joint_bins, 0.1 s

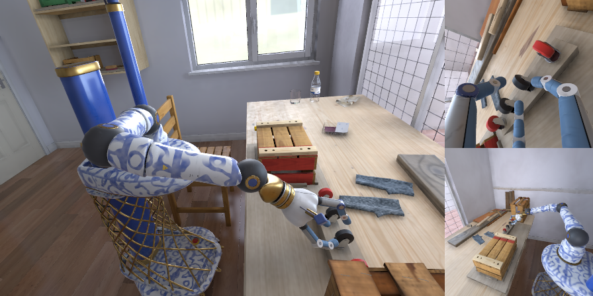R joints 70 77 73 93 -88 23 -166, 698 -185 872, 75 18 -64, -62 -15 -77, 50, tips 0 -33 146, 29 16 146, -28 17 146. Torso joints 493. Base. Camera 620 -635 1333, -34 81 -48, 94 33 -10

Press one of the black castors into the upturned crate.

128 128 128 128 128 128 128 90 128 128 128 128 128 128 128 128 128 128 128 128 128
